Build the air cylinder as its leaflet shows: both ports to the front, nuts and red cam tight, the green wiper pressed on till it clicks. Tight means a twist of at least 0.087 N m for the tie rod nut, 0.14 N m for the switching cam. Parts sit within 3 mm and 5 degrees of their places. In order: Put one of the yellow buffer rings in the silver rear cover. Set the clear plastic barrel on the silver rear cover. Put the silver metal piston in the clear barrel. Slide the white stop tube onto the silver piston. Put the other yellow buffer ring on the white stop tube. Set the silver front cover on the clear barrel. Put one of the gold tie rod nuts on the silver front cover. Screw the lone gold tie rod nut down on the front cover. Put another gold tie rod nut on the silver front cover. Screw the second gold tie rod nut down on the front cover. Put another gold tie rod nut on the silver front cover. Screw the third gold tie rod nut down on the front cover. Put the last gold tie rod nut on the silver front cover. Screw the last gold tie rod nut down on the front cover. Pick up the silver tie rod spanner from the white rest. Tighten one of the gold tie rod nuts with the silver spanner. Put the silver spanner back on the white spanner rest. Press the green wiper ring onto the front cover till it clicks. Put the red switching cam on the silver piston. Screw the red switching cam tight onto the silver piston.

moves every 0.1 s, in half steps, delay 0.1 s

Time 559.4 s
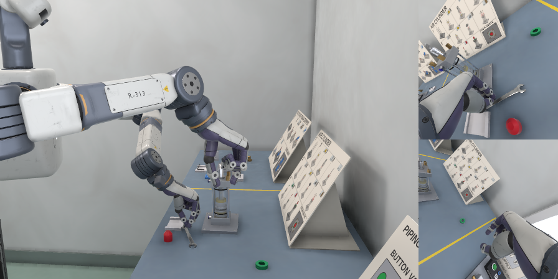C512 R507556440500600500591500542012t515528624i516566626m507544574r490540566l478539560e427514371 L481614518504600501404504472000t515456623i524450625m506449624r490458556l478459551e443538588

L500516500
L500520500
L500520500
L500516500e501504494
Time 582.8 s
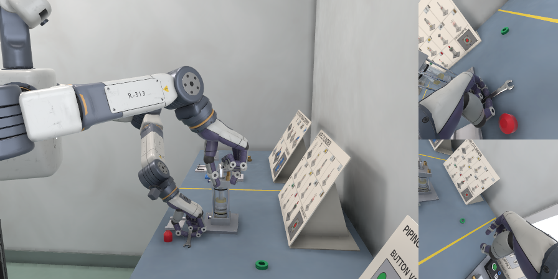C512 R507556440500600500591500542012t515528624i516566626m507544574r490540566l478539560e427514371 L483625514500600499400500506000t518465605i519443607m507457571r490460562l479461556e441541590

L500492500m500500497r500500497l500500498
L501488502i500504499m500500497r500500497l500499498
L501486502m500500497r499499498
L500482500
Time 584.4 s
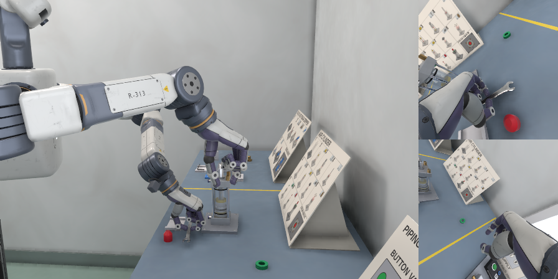C512 R507556440500600500591500542012t515528624i516566626m507544574r490540566l478539560e427514371 L483620514500600499400500506000t518465606i519444608m507456564r490458557l478459552e441538592

L497494524
L494490535
L492488546
L490486550e482478541
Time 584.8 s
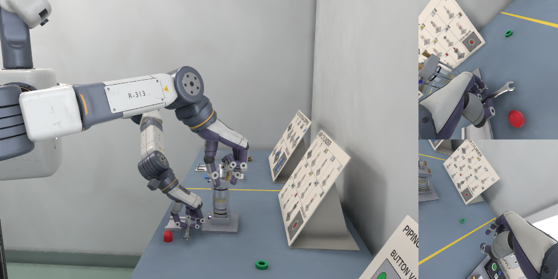C512 R507556440500600500591500542012t515528624i516566626m507544574r490540566l478539560e427514371 L482619519500600499400500506000t518465606i519444608m507456564r490458557l478459552e439537597

L487490549500502500500
L482494545
L473502539
L467506537
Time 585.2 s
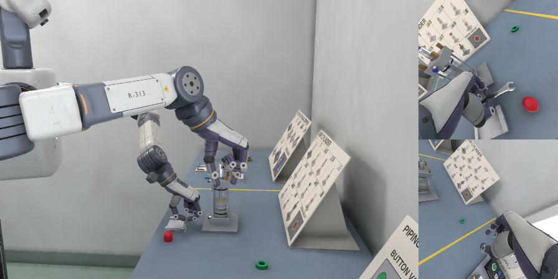C512 R507556440500600500591500542012t515528624i516566626m507544574r490540566l478539560e427514371 L479617528500600499400501507000t517465606i519444608m507456564r490458557l478459552e435534605

L462510530
L463510527501502502500
L472508519
L483506514e491500511
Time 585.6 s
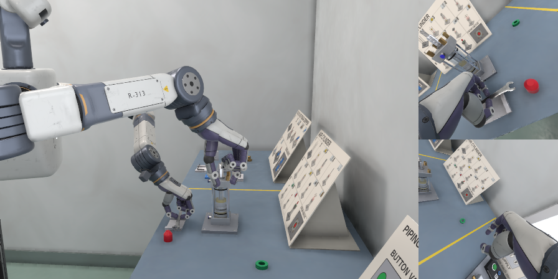C512 R507556440500600500591500542012t515528624i516566626m507544574r490540566l478539560e427514371 L472619534500600500400500507000t517465606i519444608m507456564r490458557l478459552e430535611

L492504506e498496504
hold
hold
hold
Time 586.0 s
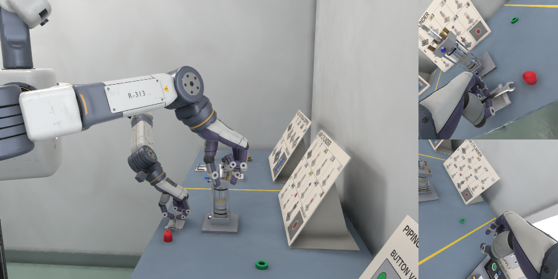C512 R507556440500600500591500542012t515528624i516566626m507544574r490540566l478539560e427514371 L471619535500600500400500508000t517465606i519444608m507456564r490458557l478459552e430535611

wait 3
L500502500
L500506500
L500510500500498500500
L499514498
L499514498
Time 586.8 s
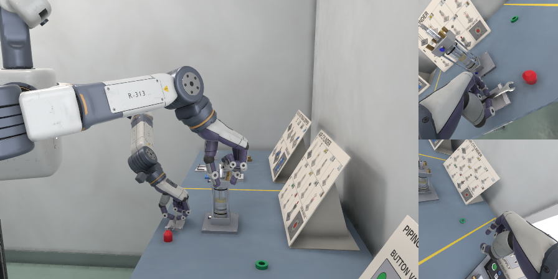C512 R507556440500600500591500542012t515528624i516566626m507544574r490540566l478539560e427514371 L471621535500600500400500507000t517465606i519444608m507456564r490458557l478459552e430536611

L500510500500498500500
hold
L500502500
hold
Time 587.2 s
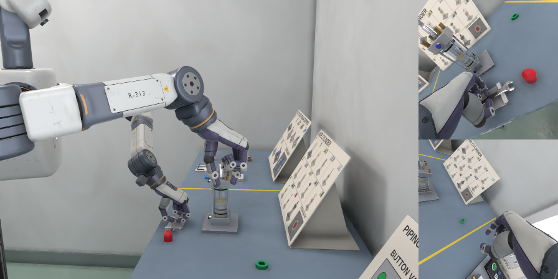C512 R507556440500600500591500542012t515528624i516566626m507544574r490540566l478539560e427514371 L471622535500600500400500506000t517465606i519444608m507456564r490458557l478459552e430537611

hold
Lt500498499i500502499
Lt501500500i500501500
Lt500502500i500498500
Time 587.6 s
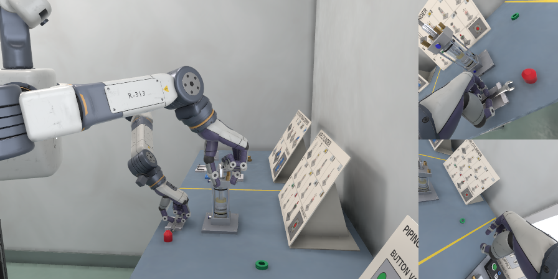C512 R507556440500600500591500542012t515528624i516566626m507544574r490540566l478539560e427514371 L471623535500600500400500506000t517465606i519444608m507456564r490458557l478459552e430537611

Lt500505501i500495500
Lt499510501i499488500m500500503r500500502l500500502
Lt500506500m500501506l500500503
Li499494500m500501507r500502506l500500503
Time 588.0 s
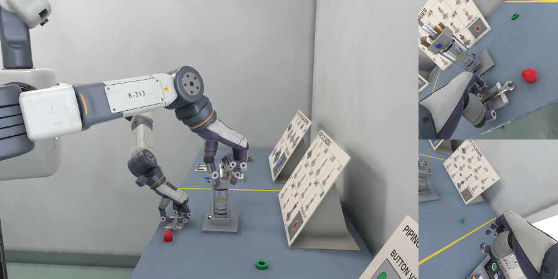C512 R507556440500600500591500542012t515528624i516566626m507544574r490540566l478539560e427514371 L471623535500600500400500506014t517474607i518434608m507456567r490458559l478459554e430537611

Lm499500506r500501505l501502503
Lr499500503l501502503
L500496500m500500502r500500502l501501503
L500490500r500500502l500500502
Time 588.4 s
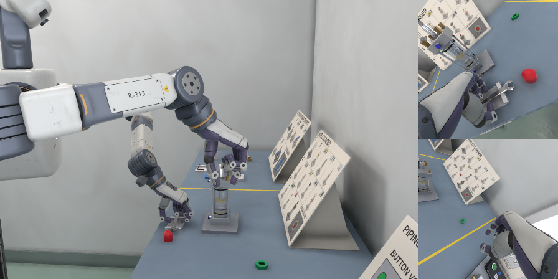C512 R507556440500600500591500542012t515528624i516566626m507544574r490540566l478539560e427514371 L471622535500600500400500506014t518474607i518432608m506456573r490459564l479461558e430537611

L500478500m500500501
L500464500r500500501l500500501
L500450500e501462509
L501440502e502456506
